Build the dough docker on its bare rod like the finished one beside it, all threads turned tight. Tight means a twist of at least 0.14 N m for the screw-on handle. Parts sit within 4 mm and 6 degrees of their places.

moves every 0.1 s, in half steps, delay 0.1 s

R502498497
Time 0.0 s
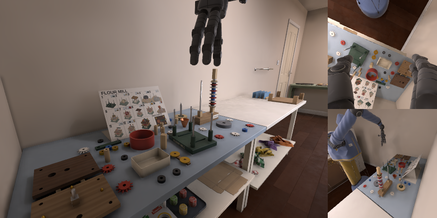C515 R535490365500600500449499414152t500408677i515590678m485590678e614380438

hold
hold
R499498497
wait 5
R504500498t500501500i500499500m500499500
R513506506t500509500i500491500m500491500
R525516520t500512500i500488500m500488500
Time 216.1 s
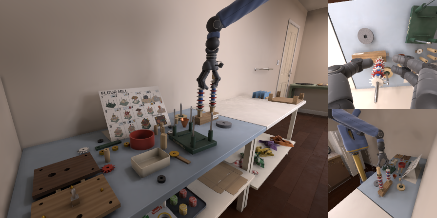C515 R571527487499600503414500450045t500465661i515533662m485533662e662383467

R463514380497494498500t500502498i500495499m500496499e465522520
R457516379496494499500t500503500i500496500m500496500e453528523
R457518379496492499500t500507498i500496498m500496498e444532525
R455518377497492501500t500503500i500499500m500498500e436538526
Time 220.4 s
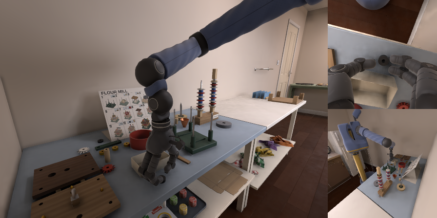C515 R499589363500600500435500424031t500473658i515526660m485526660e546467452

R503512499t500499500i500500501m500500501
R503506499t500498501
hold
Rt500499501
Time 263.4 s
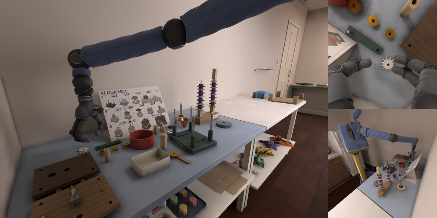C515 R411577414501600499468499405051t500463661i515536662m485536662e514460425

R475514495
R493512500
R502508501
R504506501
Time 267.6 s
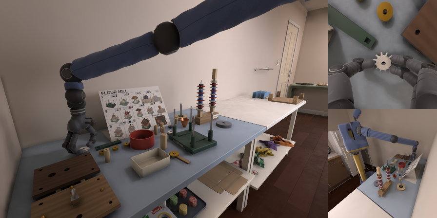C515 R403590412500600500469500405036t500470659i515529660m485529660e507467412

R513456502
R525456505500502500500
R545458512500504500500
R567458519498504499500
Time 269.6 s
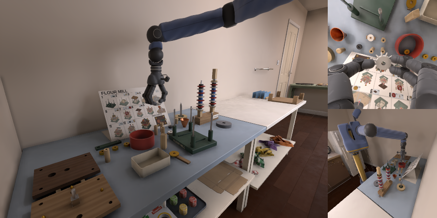C515 R492543460499600500435500424036t500470659i515529660m485529660e592426478

R598446569498516499500e600456510
R600444571498516499500e600456506
R598442569500516500500
R599442568501516498500
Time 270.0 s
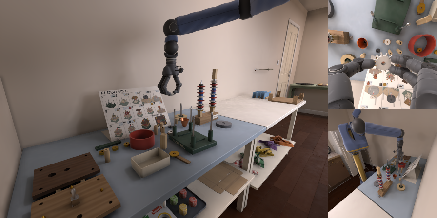C515 R513532476499600500426499433036t500470659i515529660m485529660e614416480

R597440567501514498500
R596440568498514499500e586464488
R596438568498514499500e582470486
R595438567501512498500e576472484
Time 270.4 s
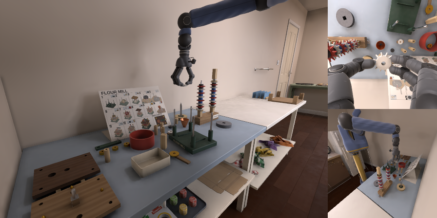C515 R533520490499600500419499441036t500470659i515529660m485529660e635406478

R591436565501510498500
R589438561500510500500
R579444554500508500500
R566452545501506498500
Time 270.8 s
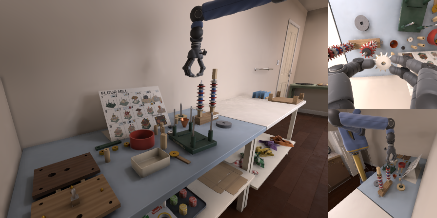C515 R552508505499600500415499448036t500470659i515529660m485529660e653399474

R545466531499504497500e513468487
R528478519e498458489
R515486510501502498500e488462492
R509488504e487468494
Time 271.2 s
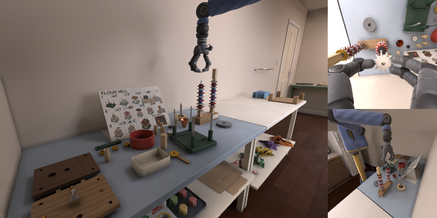C515 R561501511500600499414500450036t500470659i515529660m485529660e659391470

R504492501e489476495
R504494501e487482498
R501498498e487492501
hold
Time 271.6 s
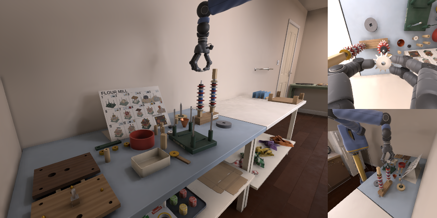C515 R562500512500600500413500450036t500470659i515529660m485529660e658383468

hold
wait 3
R498498496
R495498497
hold
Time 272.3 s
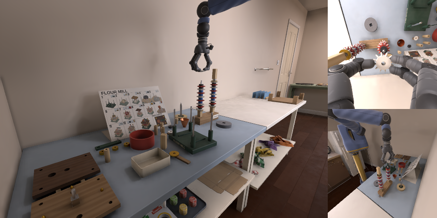C515 R562501512500600500413500450036t500470659i515529660m485529660e658383468

hold
hold
R503512492e487492501
R505526489501500503500e485482497
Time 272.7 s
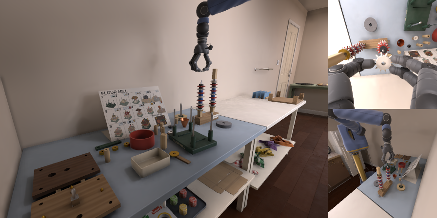C515 R562501512500600500413500450036t500470659i515529660m485529660e658384468

R505538486e490492500
R505540486501500503500
R505540489501500503500
R504534491
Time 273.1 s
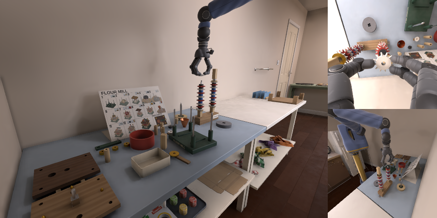C515 R563509510499600500413499450036t500470659i515529660m485529660e657382468

R503526492502500501500
R502522494
R501520496
R499518497
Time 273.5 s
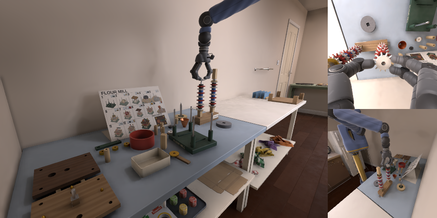C515 R563515509498600501413499450036t500470659i515529660m485529660e657384468

R500516500
R501514498
R499508497
R499502497
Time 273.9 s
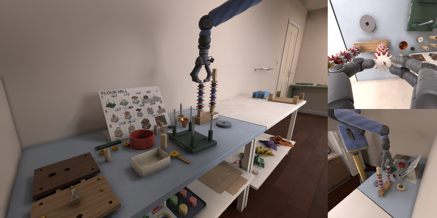C515 R563520509498600501413499450036t500470658i515529660m485529660e656385469

Rt500501500i500500501m500500501
R499498497t500496502i500505504m500505504
Rt500491505i500509505m500509505
Rt500490505
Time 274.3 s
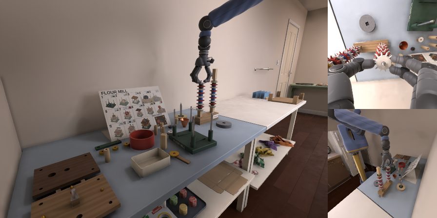C515 R563520509498600501413499450037t500470659i515530661m485530661e656386469

Ri500507503m500507503
Rt500498501i500503501m500503501
Ri500501500m500501500
hold
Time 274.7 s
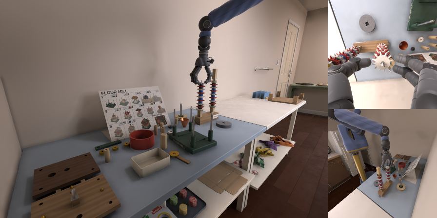C515 R563520509498600501413499450055t500461664i515539666m485538666e656386469

hold
hold
R504486491
R510476482
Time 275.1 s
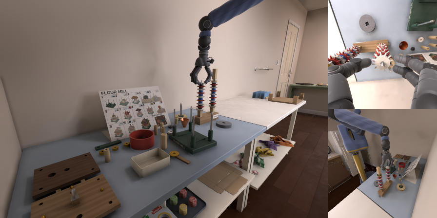C515 R563520509498600501413499450055t500461664i515538665m485538665e656386469

R519478465
R527488446500498500500t500502498i500496495m500496495e531500490
R534496429500490500500t500504498i500498500m500498500
R534500419498478499500t500508497i500494499m500494499
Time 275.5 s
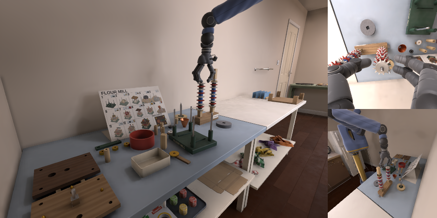C515 R568517500498600502414499449051t500462663i515536663m485536663e664383466

R518508410498460499500t500502496i500498497m500498497
R497518406498444499500t500504500i500495497m500495497
R481524407499434497500t500509498i500491496m500491496e475504512
R471526415499430497500t500498499i500501499m500501499
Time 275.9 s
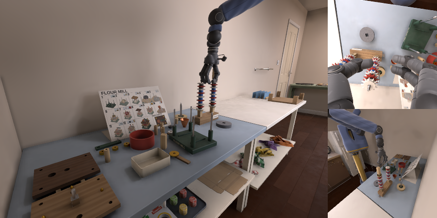C515 R571519484498600501430499428043t500467659i515532661m485532661e666380464

R465528423498428499500t500496499
R464528432498426499500
R464528436498426499500t500497500e445518523
R461526440500426500500e445524523
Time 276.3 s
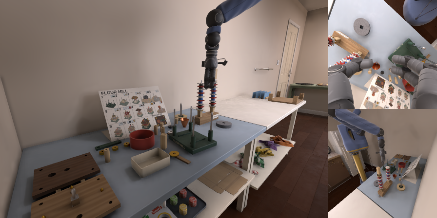C515 R564526468499600500477500403044t500466659i515532660m485532660e657381467

R461526444500426500500e444524522
R461528447500428500500e438524520
R461528451500428500500e440526520
R461528451500426500500e439528519
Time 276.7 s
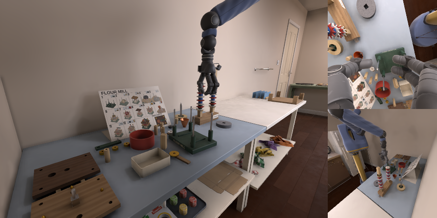C515 R556532456500600500531500405046t500465659i515533660m485533660e645385472

R460526453499426502500e438530516
R460526453499426502500e441532515
R461526454500426500500e441536515
R463526455500428500500e442538514
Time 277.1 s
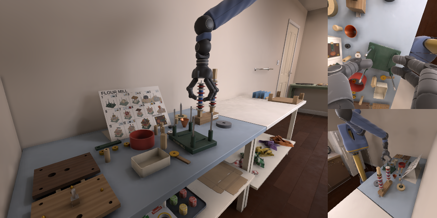C515 R548538446500600500576500435046t500465659i515533660m485533660e632391475

R463528455500428500500e445538513
R463528455499426502500
R462528452499426502500
R463528451500426500500
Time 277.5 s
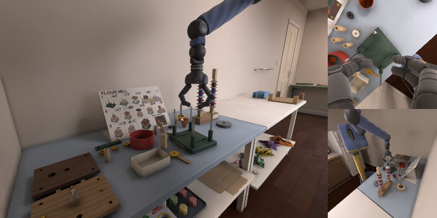C515 R539545437500600500599500484046t500465659i515533660m485533660e620399477

R463530451502426501500
R462530450501428503500
R463532448500428500500
R462532445500426500500
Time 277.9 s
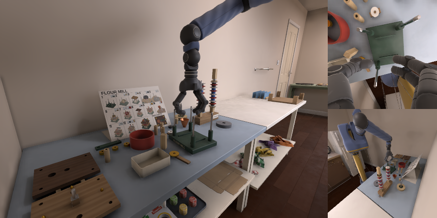C515 R531552427500600500593500537046t500465659i515533660m485533660e607409478

R460534441499426502500
R460536438499426502500
R459542436502428501500
R459544436502432501500
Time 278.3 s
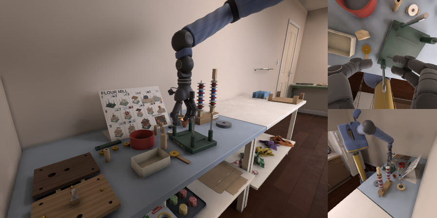C515 R522560415500600499559500580046t500465659i515533660m485533660e593422478

R461548440500440500500
R466550447499450502500
R479552464501466503500
R491550482501480503500
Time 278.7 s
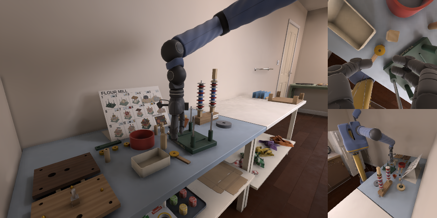C515 R513571403501600500518500598046t500465659i515533660m485533660e579439474

R500540493500490500500
R503528499
R501516498
R502510497
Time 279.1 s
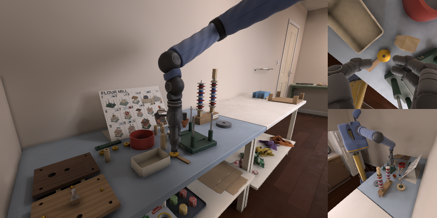C515 R512580401501600500509500600046t500465659i515533660m485533660e575445472

R502504497
hold
R503498499
hold
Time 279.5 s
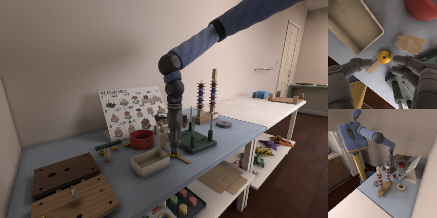C515 R512582400500600500509500600046t500465659i515533660m485533660e575446472

hold
R501496498
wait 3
R504496501
hold
